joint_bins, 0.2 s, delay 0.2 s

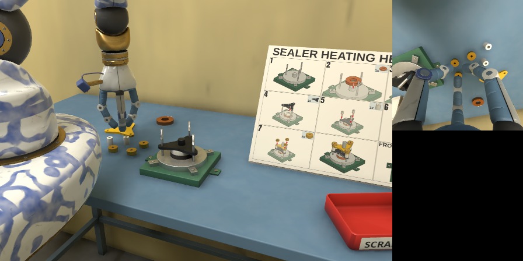R joints 33 30 39 137 -45 26 5, 371 13 91, 0 0 -100, 77 63 0, 20, tips 0 -18 147, 16 9 147, -16 9 147. Torso joints 584. Base. Camera -280 -458 404, 85 35 -39, 38 -92 0

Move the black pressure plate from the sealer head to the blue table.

156 124 128 119 144 137 125 37 128 128 128 128 128 128 128 128 128 128 128 128 128
